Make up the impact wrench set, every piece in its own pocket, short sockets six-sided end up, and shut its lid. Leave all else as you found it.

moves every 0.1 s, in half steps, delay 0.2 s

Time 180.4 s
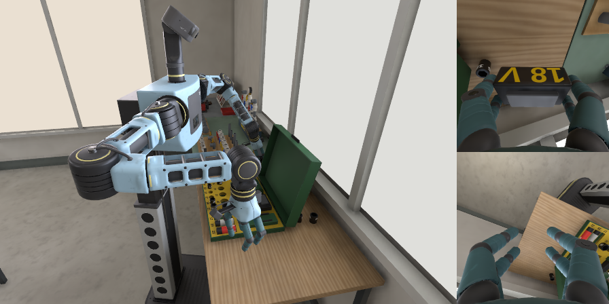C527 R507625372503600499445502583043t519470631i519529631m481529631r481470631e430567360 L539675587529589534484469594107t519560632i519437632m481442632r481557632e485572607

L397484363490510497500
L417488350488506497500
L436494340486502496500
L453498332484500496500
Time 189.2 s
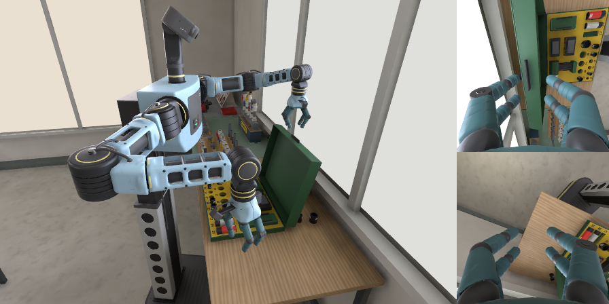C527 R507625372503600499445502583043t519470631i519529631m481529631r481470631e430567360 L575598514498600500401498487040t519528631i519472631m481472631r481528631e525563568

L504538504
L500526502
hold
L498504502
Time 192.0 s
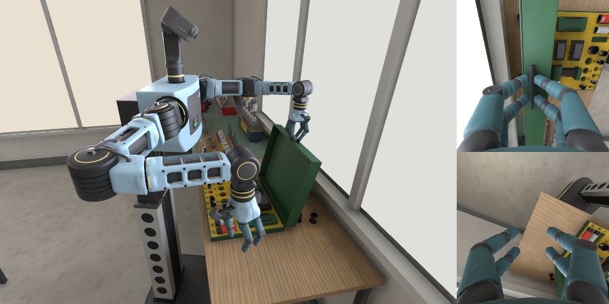C527 R507625372503600499445502583043t519470631i519529631m481529631r481470631e430567360 L575615514497600499402497482004t519508632i519488632m481488631r481508631e524570569

Lt500485493i500520490m500519490r500480489
Lt500476487i500531480m500530481r500468479
Lt500475484i500533476m500533477r500465475
Lt500476485r500467476
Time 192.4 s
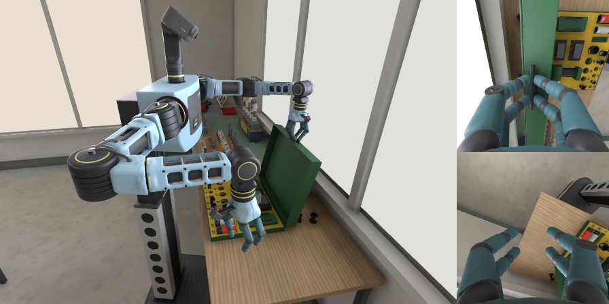C527 R507625372503600499445502583043t519470631i519529631m481529631r481470631e430567360 L575615514497600499402497482000t519506630i519491631m481490631r481506630e524571569

Li500533476
Lt500477486
L498500502
L488496501500498498500e497492508
L472492499501498494500
L444486494503500492500
L419482489503500490500
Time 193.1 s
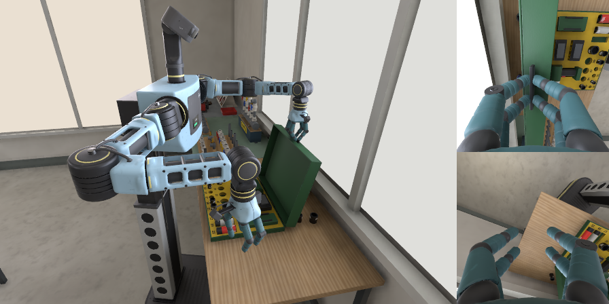C527 R507625372502600499445502583043t519470631i519529631m481529631r481470631e430567360 L574615514498600500402498482000t519506630i519490631m481490631r481506630e524570570

L397480484503500490500
L387484483501500490500
L381488482501500492500
L379494482501500492500
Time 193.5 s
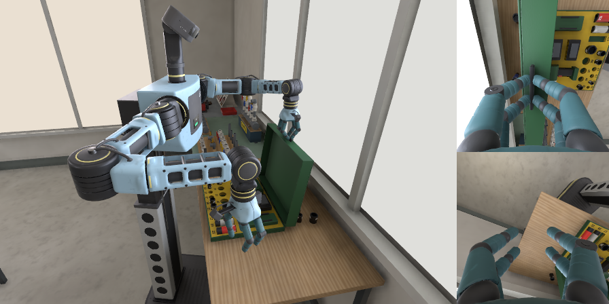C527 R507625372503600499445502583043t519470631i519529631m481529631r481470631e430567360 L562612511504600501402504482000t519506630i519491631m481491631r481506630e521570576

L379500482501500492500e488500519
L379506482501498492500e490500515
L383512483503498492500
L391516484503500494500
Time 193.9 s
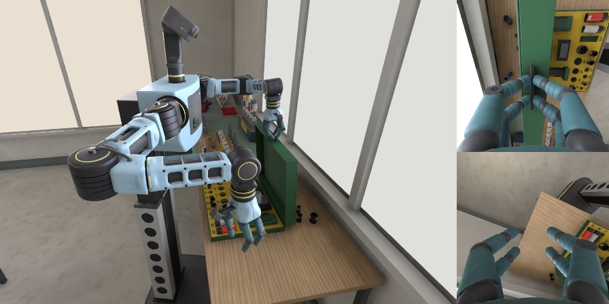C527 R507625372503600499445502583043t519470631i519529631m481529631r481470631e430567360 L544612508510599502402510482000t519507631i519491630m481491630r481507630e519570580

L411516488501500494500i500532479m500531479
L433514490
L458510495
L476506499
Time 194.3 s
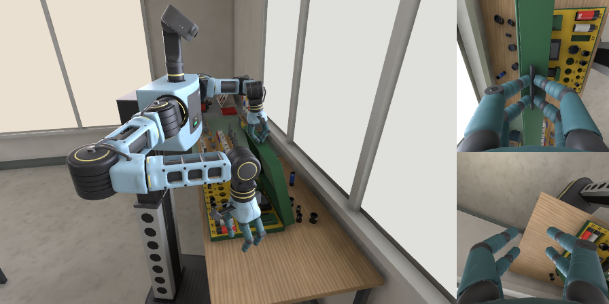C527 R507625372503600499445502583043t519470631i519529631m481529631r481470631e430566360 L530614505514599503403515482000t519507631i519492630m481492630r481507631e519571580

hold
Li500530480m500530480r500466475
hold
hold
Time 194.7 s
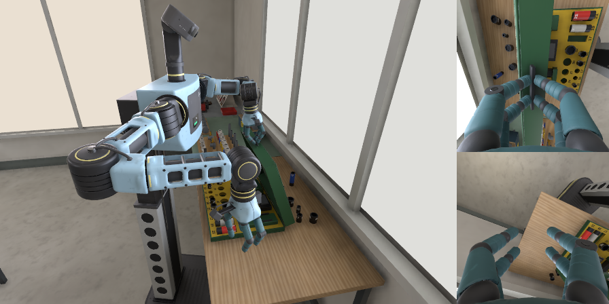C527 R507625372503600499445502583043t519470631i519529631m481529631r481470631e430566360 L527615505514599503403514482000t519507631i519492629m481492629r481507631e519572579

Lt500481489i500524486m500523486r500472482
Lt500493497i500509496m500508496r500490495
L498500504500500500500t500501500i500499500m500499500r500501500
Lt500503500i500497500m500497500r500503500
Lt500504499i500495500m500495500r500504499
Lt500512499i500487501m500487501r500512499
Li500485501m500485501r500510499
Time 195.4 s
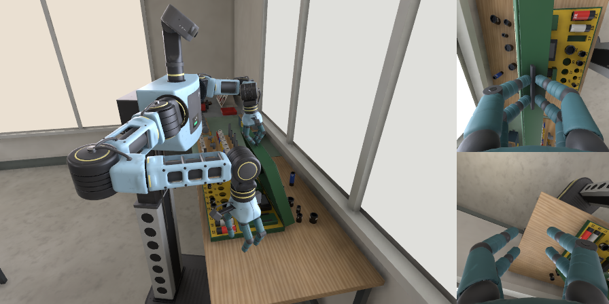C527 R507625372503600499445502583043t519470631i519529631m481529631r481470631e430566360 L527615505514599503403514482006t519511631i519489630m481489629r481511631e519572579

L500500502t500506500i500484501m500485501r500507500
Li500487501m500488501
Li500490501m500491501
hold
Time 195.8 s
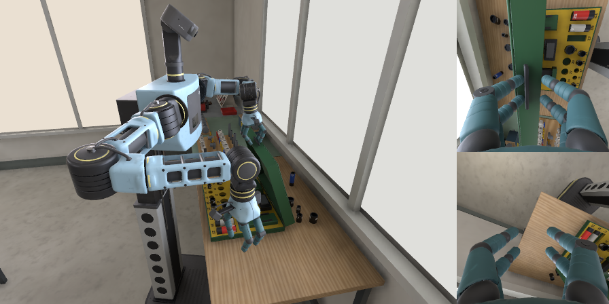C527 R507625372503600499445502583043t519470631i519529631m481529631r481470631e430566360 L526614505514599503403515482028t519520631i519476630m481475630r481520631e519571579

Lm500496501
Li500497502m500498502
Li500499502m500499502
Li500500502m500500502
Li500501501m500501501
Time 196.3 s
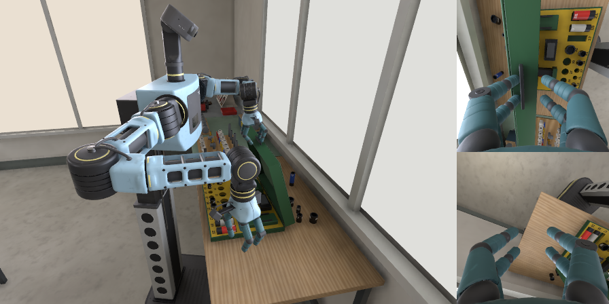C527 R507625372503600499445502583043t519470631i519529631m481529631r481470631e430566360 L527614505515599503403515482031t519520631i519473631m481472631r481520631e519571579

L500500502i500501501m500502501
L494480501i500502500m500503500
L490456503e504466498
L487438509498494500500i500503500m500503500e501448506
L488434521496482500500i500505499m500504499e494446515
L491444541494460501500m500505499
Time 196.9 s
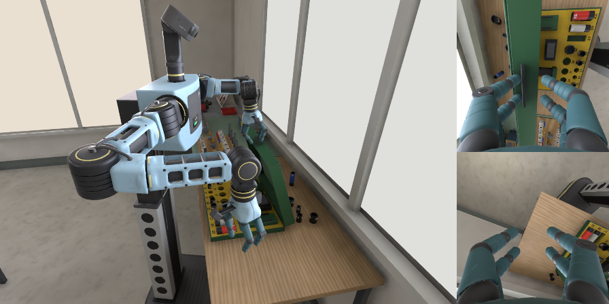C527 R507625372502600499445502583043t519470631i519529631m481529631r481470631e430566360 L526611505514599503403515482029t519520631i519475632m481475632r481520631e520568579

L497458564491440505500
L501470583489422507500i500502500
L503478595489410507500m500501500
L505482599489404507500
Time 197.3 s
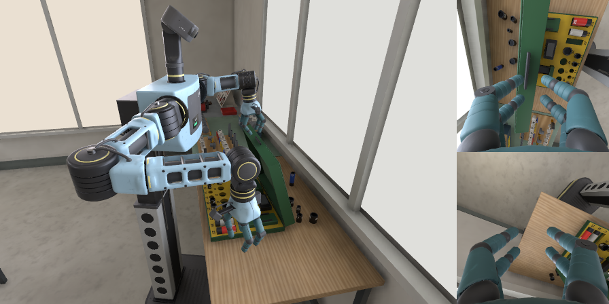C527 R507625372503600499445502583043t519470631i519529631m481529631r481470631e430567360 L525602511513599502408513462025t519520631i519479631m481479631r481520631e515563586

L503482601491402507500
L503482601491402507500
L503482601493402507500
L505484601493402507500
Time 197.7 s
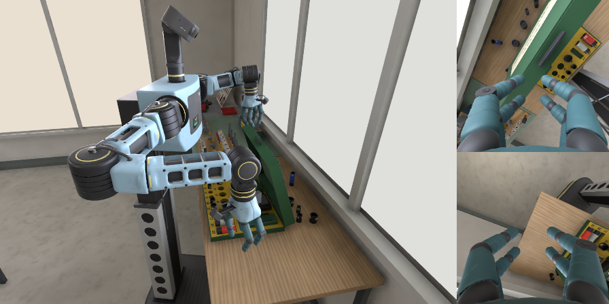C527 R507625372503600499445502583043t519470631i519529631m481529631r481470631e430567360 L526599526508600501437506422024t519520631i519480631m481480631r481520631e503563598

L505484601495402509500
L503484597497406508500
L502486589497414508500
L502490571499432506500
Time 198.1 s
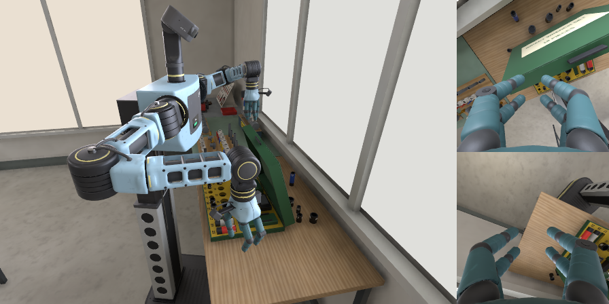C527 R507625372503600499445502583043t519470631i519529631m481529631r481470631e430567360 L527597541504600500484501401024t519520631i519480631m481480631r481520631e489562607

L500494550500452504500
L501496528502472502500
L498498514
hold
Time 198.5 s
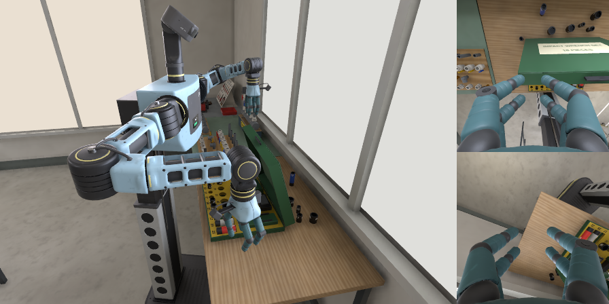C527 R507625372503600499445502583043t519470631i519529631m481529631r481470631e430567360 L527595551500600499520499402024t519520631i519480631m481480631r481520631e481561609

hold
L498498502500500500500
hold
hold
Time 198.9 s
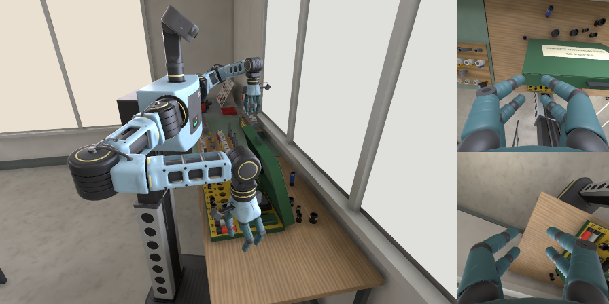C527 R507625372503600499445502583043t519470631i519529631m481529631r481470631e430567360 L528595552500600500523500403024t519520631i519480631m481480631r481520631e481561609

L498500500
B500499505
B500498515
B500496526
B499495537
B499493547
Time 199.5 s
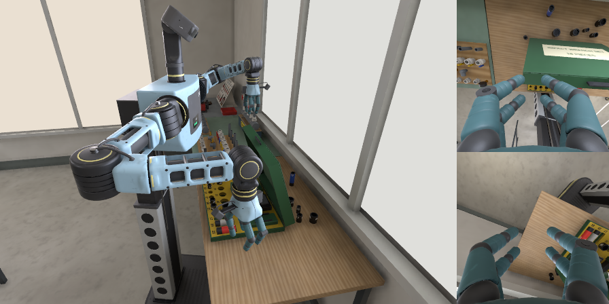C527 R510625373503600499442502582043t519470631i519529631m481529631r481470631e435567359 L526595554500600500526500403024t519520631i519480631m481480631r481520631e477561610

B499492557
B499491565
B499490572
B499489577
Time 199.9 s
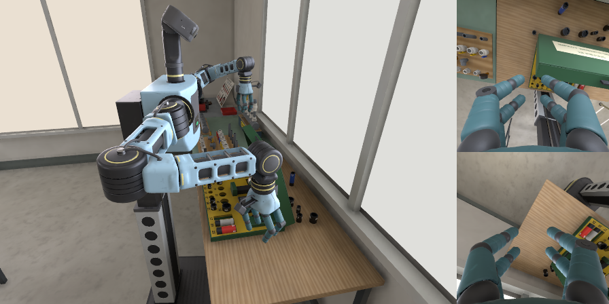C527 R525625382503600499432502573043t519470631i519529631m481529631r481470631e454567357 L515595563500600500539500408024t519520631i519480631m481480631r481520631e457561612

B499488581
B499488584
B499487585
B499488584
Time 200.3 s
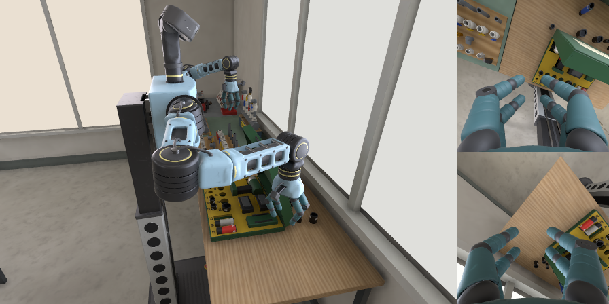C527 R545625399503600500417502556043t519470631i519529631m481529631r481470631e482567360 L496595574500600500558500419024t519520631i519480631m481480631r481520631e427561608

B500488582
B500489579
B499489574
B499490567
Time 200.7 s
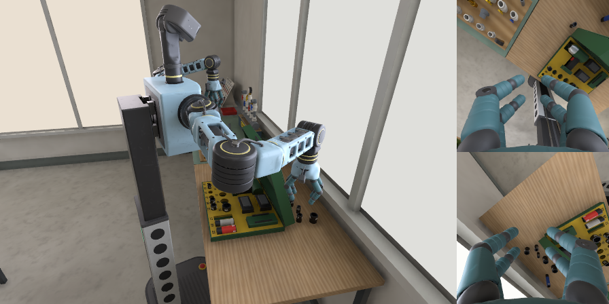C527 R562625422503600501406502535043t519470631i519529631m481529631r481470631e510567369 L473595580500600500576500435024t519520631i519480631m481480631r481520631e399561598

B499491560
B499493551
B499494541
B500496530
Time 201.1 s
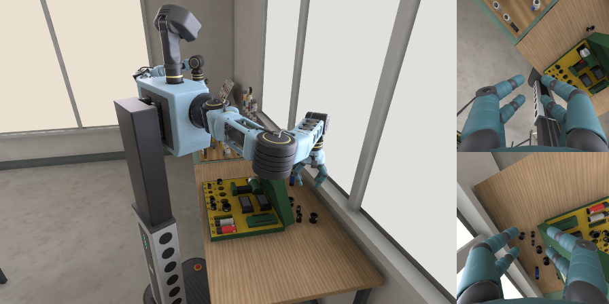C527 R571625442503600501401502517043t519470631i519529631m481529631r481470631e529567379 L454595581500600500587500450024t519520631i519480631m481480631r481520631e379561586

B500497520
hold
hold
hold
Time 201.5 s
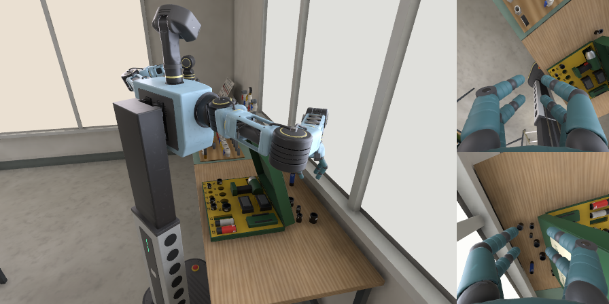C527 R574625452502600501400502509043t519470631i519529631m481529631r481470631e535567384 L447595581500600500590500457024t519520631i519480631m481480631r481520631e373561581

hold
hold
hold
R500498500500496500500t500488500i500512500m500513500r500488500
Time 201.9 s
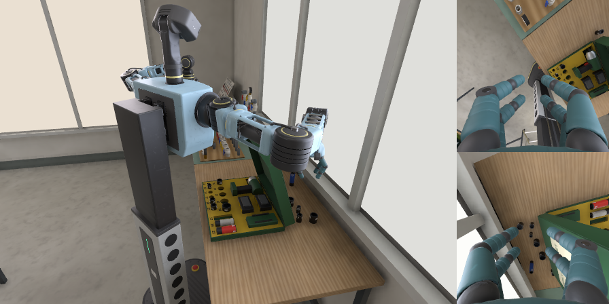C527 R574625451503600501400502509043t519470631i519529631m481529631r481470631e535567384 L447595581500600500590500457024t519520631i519480631m481480631r481520631e373561581

R500500500500488500500t500486500i500514500m500514500r500487500
R502514504502468498500t500489500
R505530507502446496500m500506500
R509548511504424496500
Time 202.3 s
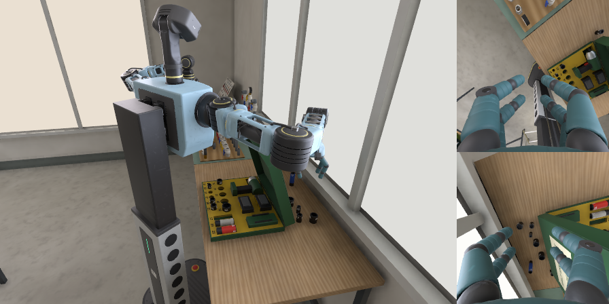C527 R574626452502600502400502504066t519458631i519541631m481541631r481460631e535566384 L447595581500600500590500457024t519520631i519480631m481480631r481520631e373561581

R511558513505412494500
R512564515505404493500r500499500
R512566515505400493500
R512568515503398490500
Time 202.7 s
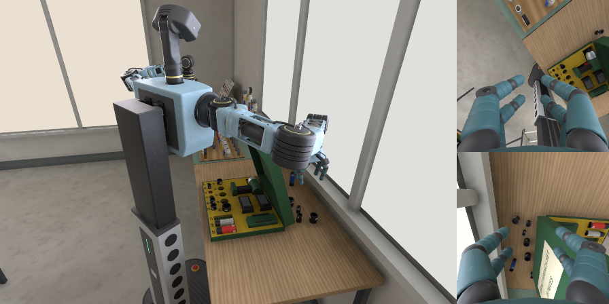C527 R576634454503600505407505463070t519457631i519543631m481543631r481458631e537566386 L447595581500600500590500457024t519520631i519480631m481480631r481520631e373561581

R513568514503398488500
R513568514503400488500
R513570514503400488500
R512570515504400486500
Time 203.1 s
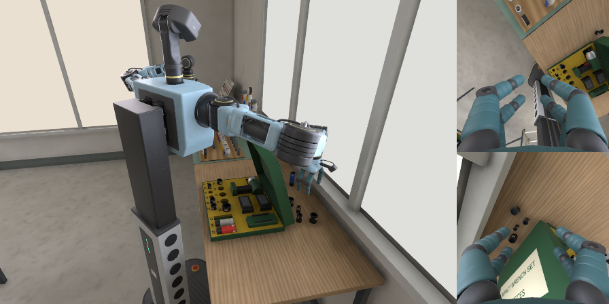C527 R578644456504600508439509421070t519457631i519543631m481543631r481457631e540566388 L447595581500600500590500457024t519520631i519480631m481480631r481520631e373561581

R512570515504398484500
R512568515504398484500
R512568515504398484500
R513568514504400482500
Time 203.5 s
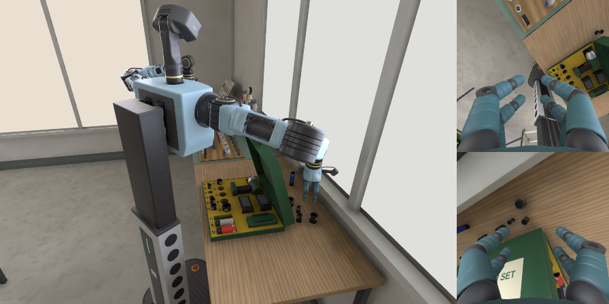C527 R580655459505599512488513402070t519457631i519543631m481543631r481457631e544566392 L447595581500600500590500457024t519520631i519480631m481480631r481520631e373561581

R513568514502400482500
R514568516502400480500
R512568515502400478500e532512540
R512570515502400478500
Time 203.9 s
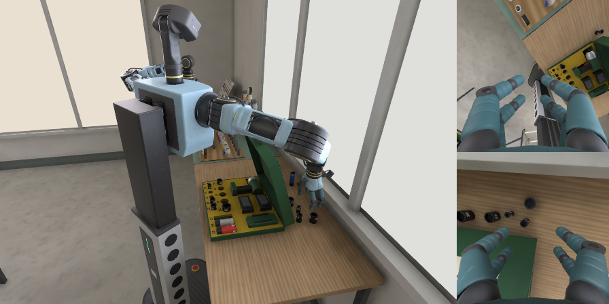C527 R583666462506598516541513410070t519457631i519543631m481543631r481457631e548568397 L447595581500600500590500457024t519520631i519480631m481480631r481520631e373561581

R514568516502402478500
R515566514501408478500
R515564512500418480500
R517560510500440484500
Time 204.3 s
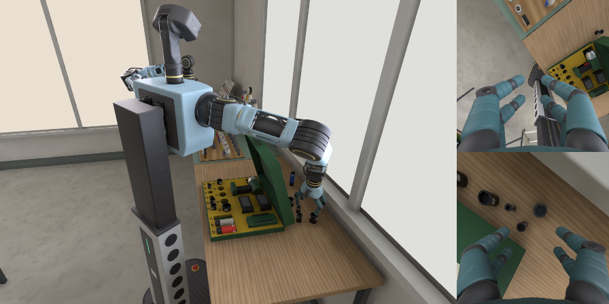C527 R585676464507598521581507442070t519457631i519543631m481543631r481457631e553571404 L447595581500600500590500457024t519520631i519480631m481480631r481520631e373561581

R519554506501462488500
R516538504
hold
R502506500500498498500
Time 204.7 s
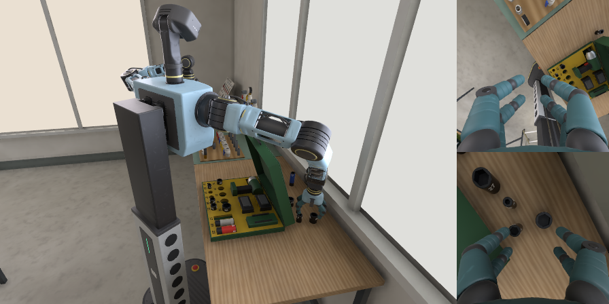C527 R588685466508597523594501466070t519457631i519543631m481543631r481457631e556574411 L447595581500600500590500457024t519520631i519480631m481480631r481520631e373561581

hold
hold
R506510501t500512500i500488500m500488500r500512500
R514524504t500507500i500489500m500490500r500510500
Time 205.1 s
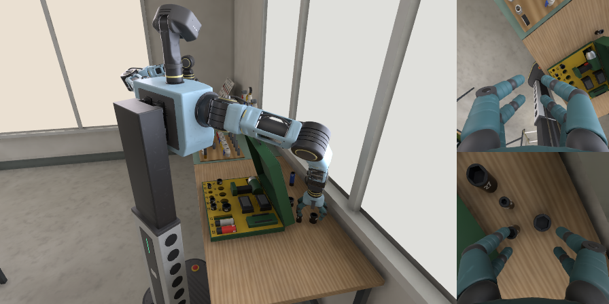C527 R588686466508597523594500467070t519457631i519543631m481543631r481457631e556575411 L447595581500600500590500457024t519520631i519480631m481480631r481520631e373561581

R522538504498500500500t500503500i500496500m500496500r500503500
R524544505t500504500i500495500m500495500r500505500
R522542504t500510499i500487498m500487498r500513498
R516534504t500504500i500496500m500496500r500504500
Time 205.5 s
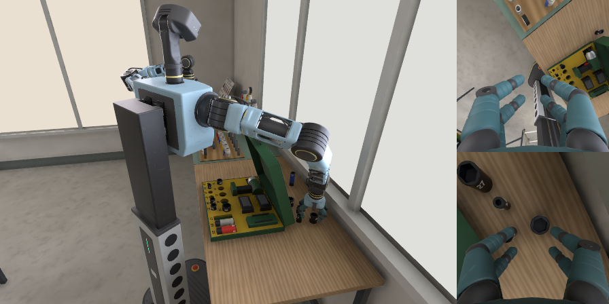C527 R591691467508597522594500467054t519464631i519535631m481535631r481465631e557578416 L447595581500600500590500457024t519520631i519480631m481480631r481520631e373561581

R510522501t500508499i500488498m500488498r500512498
Rt500498501i500504501m500503501r500497501
hold
Rt500496500i500507501m500506501r500494501
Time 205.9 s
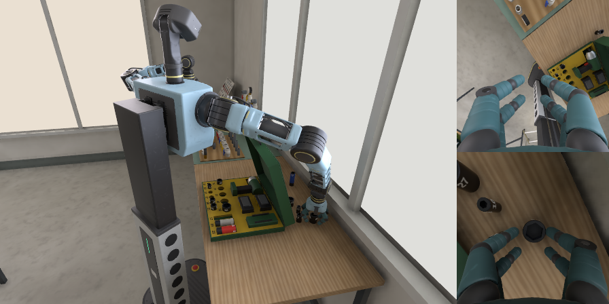C527 R593695467508597522594500467037t519473631i519526630m481525630r481475630e558581419 L447595581500600500590500457024t519520631i519480631m481480631r481520631e373561581

Ri500503500
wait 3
R498498498
hold
R500498498
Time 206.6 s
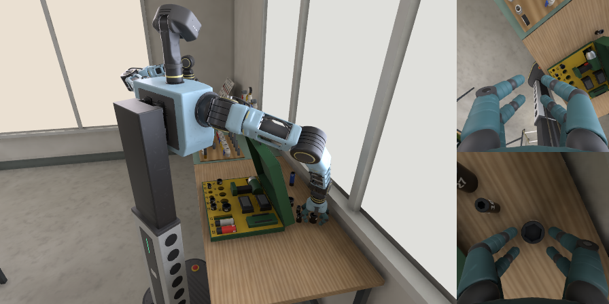C527 R594695467508597522594500467046t519469631i519531631m481531631r481469631e558581420 L447595581500600500590500457024t519520631i519480631m481480631r481520631e373561581

hold
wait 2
Rt500506500i500494500m500494500r500506500
Rt500512500i500488500m500488500r500512500
Rt500512500i500488500m500488500r500512500
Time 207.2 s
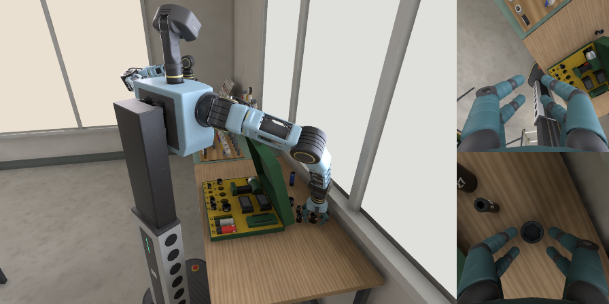C527 R594695467508597522594500467046t519469631i519531631m481530631r481469631e558581420 L447595581500600500590500457024t519520631i519480631m481480631r481520631e373561581

Rt500502500i500496499m500496499r500505499
Rt500508497i500486495m500487495r500513495
R498500498t500517493i500472488m500476488r500524488
Rt500522490i500466483m500471484r500529484
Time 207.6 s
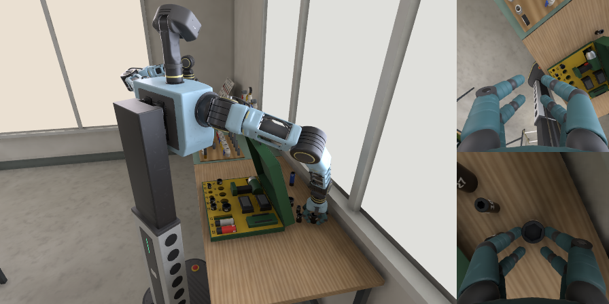C527 R594695467508597522594500467032t519477631i519524631m481520631r481480631e558581420 L447595581500600500590500457024t519520631i519480631m481480631r481520631e373561581

Rm500480489r500521488
Rt500524490i500464482m500483491r500517490
Rt500523491r500517491
Ri500464483m500484492
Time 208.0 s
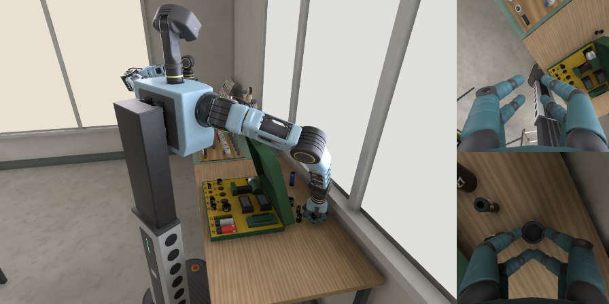C527 R594696467508597522594500467028t519479630i519523630m481505624r481495625e558582420 L447595581500600500590500457024t519520631i519480631m481480631r481520631e373561581

hold
Rt500522492i500466484m500485492r500515491
R496496498t500523491i500464482m500483490r500517490
R482486496t500524490i500462480m500482488r500519488
R467470492m500481488
R456446497498500500500
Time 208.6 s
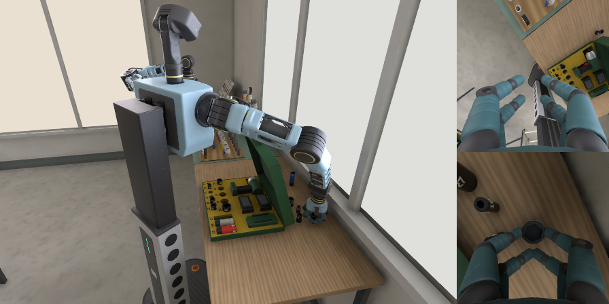C527 R593695467508597522594500467028t519479630i519523631m481505626r481495626e558581419 L447595581500600500590500457024t519520631i519480631m481480631r481520631e373561581

R453422503496500500500
R452390513492498499500
R451364521490498499500
R451346527486498498500
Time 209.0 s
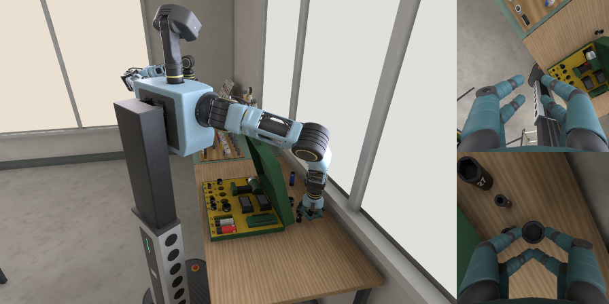C527 R587686467508598520594499467028t519479630i519523631m481505626r481495626e556574412 L447595581500600500590500457024t519520631i519480631m481480631r481520631e373561581

R452338529486498498500
R454334529484498498500
R454332529484498498500
R454332531484498500500
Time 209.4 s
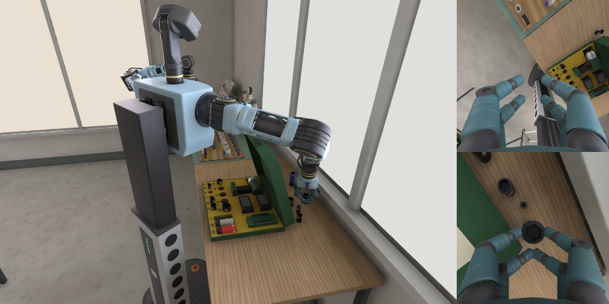C527 R580662471509599514595495468028t519479630i519523631m481505626r481495626e552568402 L447595581500600500590500457024t519520631i519480631m481480631r481520631e373561581

R454334531484498500500
R452334531484500500500
R450336531484500500500
R442338532484502500500
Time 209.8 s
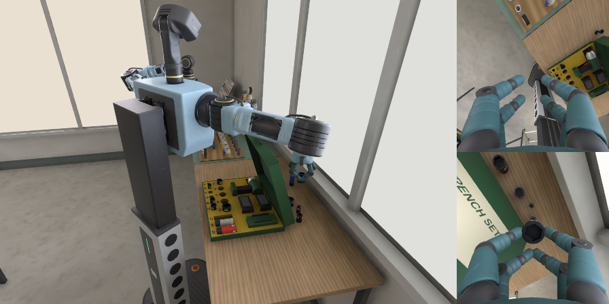C527 R573637475510599506595492469028t519479630i519523631m481505626r481495626e550565399 L447595581500600500590500457024t519520631i519480631m481480631r481520631e373561581

R436340533484506502500e529464550
R428344534484510502500e533452562
R419350537484516502500
R407358538486522502500
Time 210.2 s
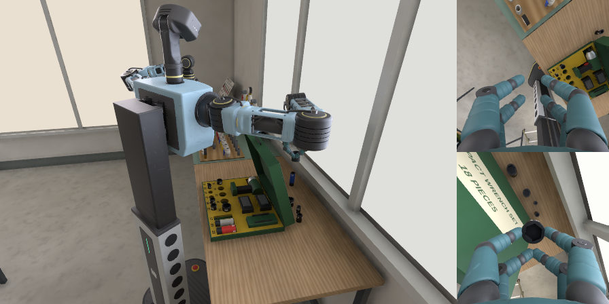C527 R565613480510599499594490467028t519479630i519523631m481505626r481495626e554561405 L447595581500600500590500457024t519520631i519480631m481480631r481520631e373561581

R395370540486528502500
R378386542488538503500
R364406543490546503500
R350434543492554503500e508428610
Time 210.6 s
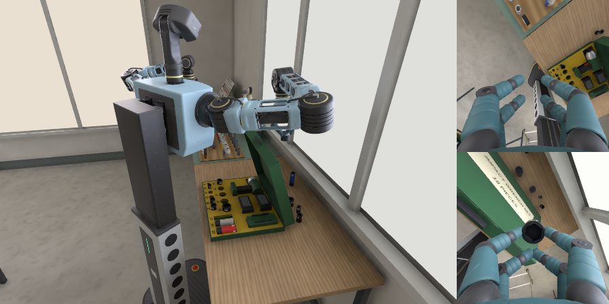C527 R550593486509599491589488456028t519479630i519523631m481505626r481495626e558551417 L447595581500600500590500457024t519520631i519480631m481480631r481520631e373561581

R342464544496558502500e499432611
R341502548498556502500e493440616
R345536551502548502500
R359570552506536501500
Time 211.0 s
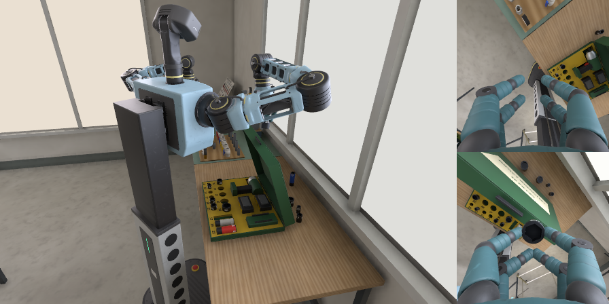C527 R528586494506599486573486433028t519479630i519523631m481505626r481495626e559541434 L447595581500600500590500457024t519520631i519480631m481480631r481520631e373561581

R373596552510524501500
R391616552514512502500
R408630550516502500500e481524613
R422640547518494500500e478536608
